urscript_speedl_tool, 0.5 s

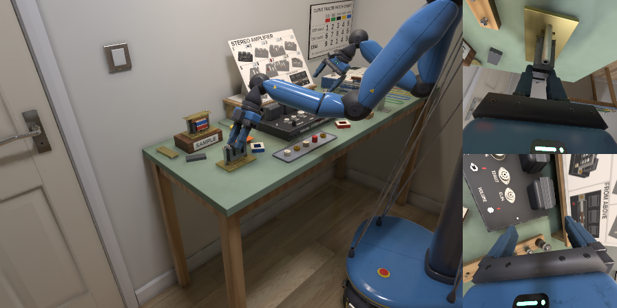R 394 381 1366, -51 83 24, -53 -52 67, 94. L -22 461 949, -45 82 -36, 64 1 -77, 30. Base. Camera 538, -4 47 88, 100 7 0

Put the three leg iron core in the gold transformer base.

speedl(in_tool([0.000, 0.000, 0.000, 0.00, 0.00, 0.00]), a=5) # right
rq_move(0) # right
speedl(in_tool([0.009, 0.004, 0.015, 0.05, 0.01, -0.02]), a=5) # left
rq_move(254) # left
set_base([0.000, 0.000, 0.000])
